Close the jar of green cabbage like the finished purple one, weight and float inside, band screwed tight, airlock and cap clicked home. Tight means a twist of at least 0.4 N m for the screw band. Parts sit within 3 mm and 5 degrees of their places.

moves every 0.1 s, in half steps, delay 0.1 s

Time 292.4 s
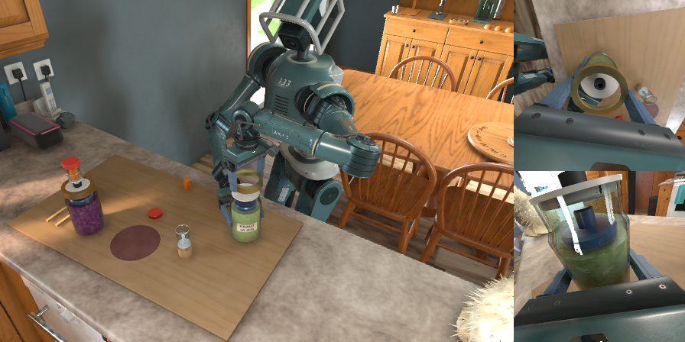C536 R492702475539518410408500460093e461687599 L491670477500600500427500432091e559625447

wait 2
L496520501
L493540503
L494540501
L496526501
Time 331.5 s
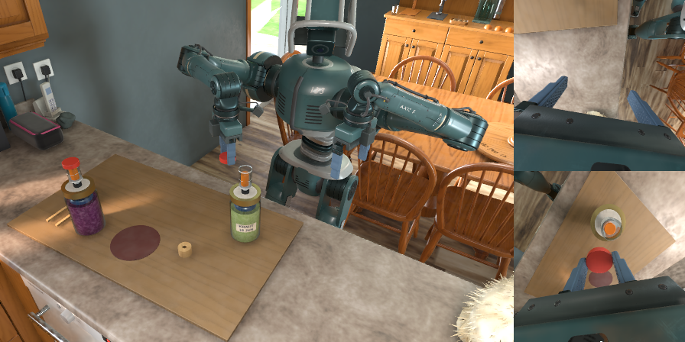C536 R483648481499600500539501408045e453604547 L556640455500600500571500570110e625615461

R539500489
R517502495
hold
hold
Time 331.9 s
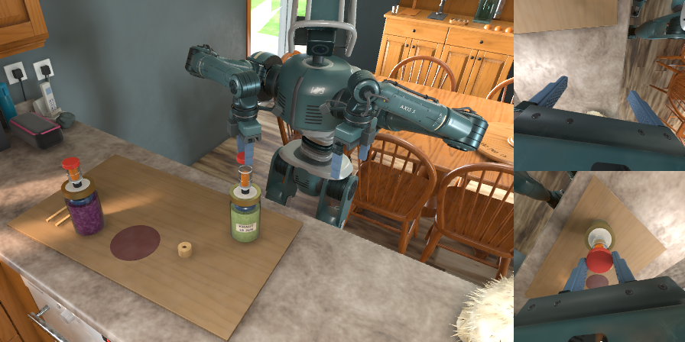C536 R490648479499600500539501408045e456603544 L556640455500600500571500570110e625615461

hold
hold
R498502500
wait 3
R500518500
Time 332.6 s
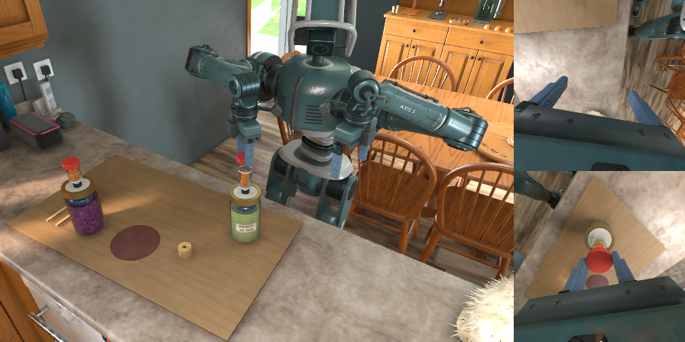C536 R490648479500600500539500408045e455604544 L556640455500600500571500570110e625615461

R502536500
R502540500
R500528498
R500520500
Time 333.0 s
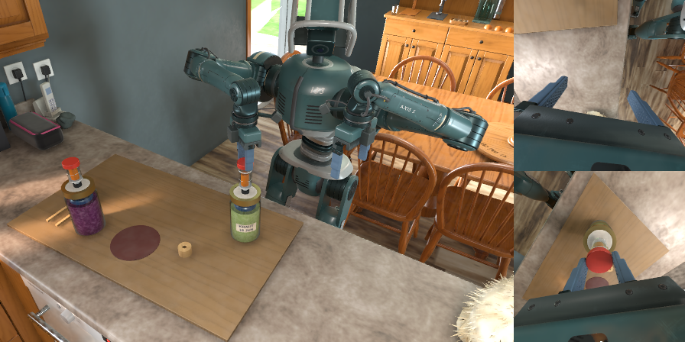C536 R490654479500600500539500408045e454607544 L556640455500600500571500570110e625615461

R500516500
R500516500
R500514500
hold
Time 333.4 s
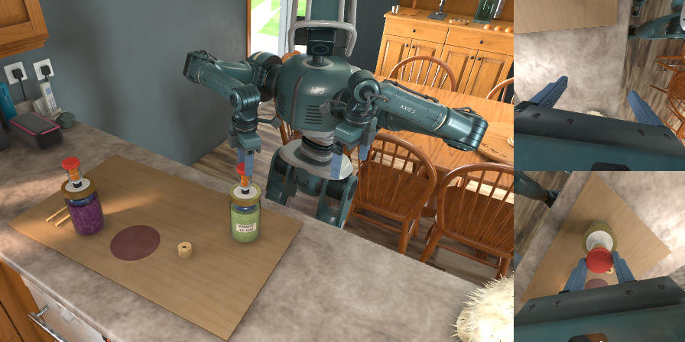C536 R490657479500600500539500408045e454608544 L556640455500600500571500570110e625615461

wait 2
R500512500
R500518500
R500522500
R498526500
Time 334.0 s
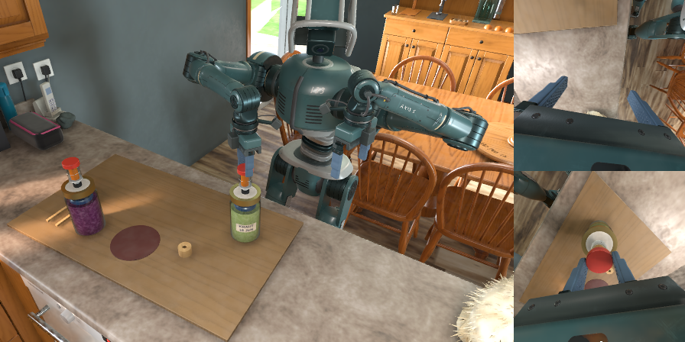C536 R490658479500600500539500408045e453608544 L557640455500600500571500570110e625615461

R498532500
R498536500
R498538500
hold
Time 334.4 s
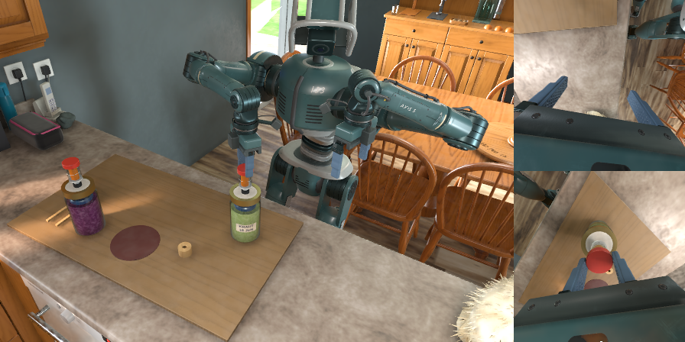C536 R491658479499600499538499408045e453608544 L557640456500600500571500570110e625615461

hold
hold
R498524500
R498516500
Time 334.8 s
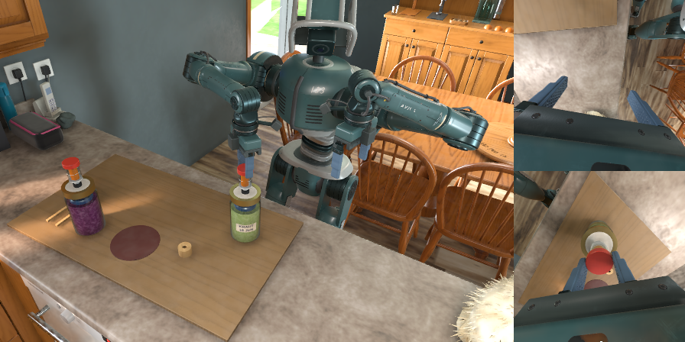C536 R490659479499600499538499408045e453609544 L557640456500600500571500570110e625615461

R498508500
R498502500
R498498500
R498496500
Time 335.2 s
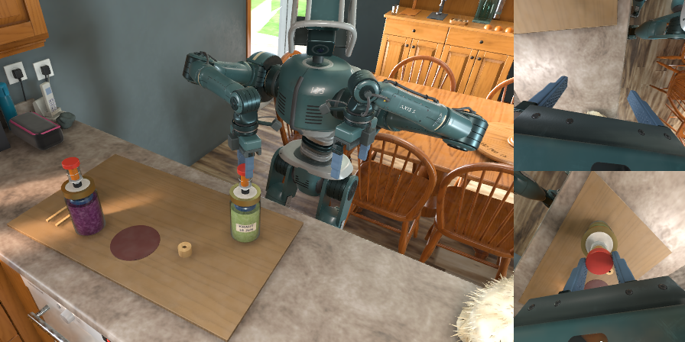C536 R490659479500600499538500408045e453609544 L556640455500600500571500570110e625615461

hold
hold
R500498502500500500540
R500500502500500500540
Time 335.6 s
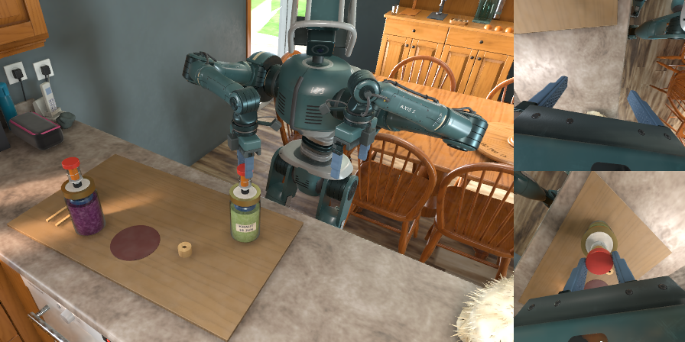C536 R490659479500600500539500408046e453609544 L556640455500600500571500570110e625615461

R500502500502500500540
R500500500502500500540
R500478500500500500540
R500454500500500500533
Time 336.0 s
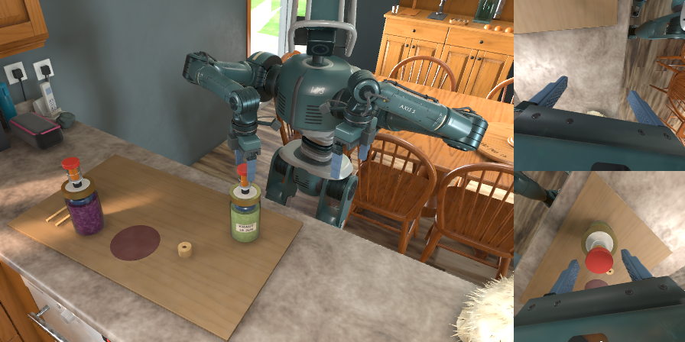C536 R490658479500600500539500408081e453609544 L556640455500600500571500570110e625615461

R500428500
R502414500e524458504
R502406500e528454505
R500408500e530458503
